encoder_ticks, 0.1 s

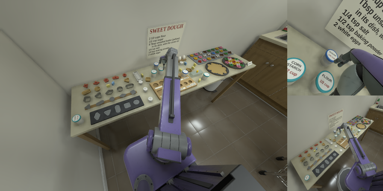R joints 38 95 193 18 -62 -30, 693 -419 106, 0 0 -100, 98 -20 0, 84, tips 15 -2 122, 24 97 121, 6 97 123, -8 31 78, -18 32 70. Torso joints 611. Base. Camera 22 136 722, 53 -27 -80, -45 -89 0
2478,3126,193,2248,1348,1708,84,15,-2,122,24,97,121,6,97,123,-8,31,78,-18,32,70,611,0,0,2048

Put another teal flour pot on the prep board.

2478,3100,192,2256,1369,1692,71,15,5,122,24,88,123,6,89,123,-9,31,78,-18,32,71,611,0,0,2048
